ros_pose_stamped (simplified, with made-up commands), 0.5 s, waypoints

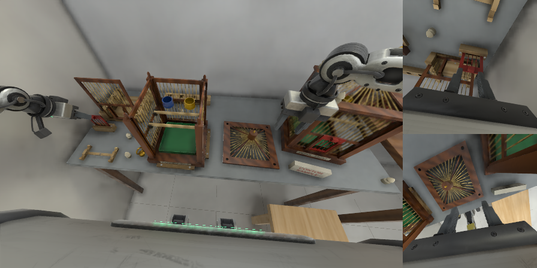R 400 -258 202, 0 0 -100, -20 -98 0, 54. L 453 516 140, 50 -3 -87, 6 100 0, 34. Base. Head 4 55. Camera 112 5 549, 57 4 -82, 7 -100 0
right_pose: {position: {x: 0.4004, y: -0.2581, z: 0.2017}, orientation: {x: 0.995, y: -0.100, z: 0.001, w: 0.001}}
right_gripper: {position: 0.0538}
left_pose: {position: {x: 0.4530, y: 0.5162, z: 0.1399}, orientation: {x: 0.028, y: 0.966, z: -0.008, w: 0.258}}
left_gripper: {position: 0.0336}
base: {forward: 0.0000, left: 0.0000, turn_left: 0.000}
head: {pan: 0.070, tilt: 0.958}

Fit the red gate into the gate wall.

right_pose: {position: {x: 0.4004, y: -0.2584, z: 0.2014}, orientation: {x: 0.995, y: -0.100, z: 0.001, w: 0.001}}
left_pose: {position: {x: 0.4744, y: 0.5194, z: 0.1028}, orientation: {x: 0.006, y: 0.964, z: -0.002, w: 0.267}}
base: {forward: 0.0001, left: 0.0000, turn_left: 0.000}
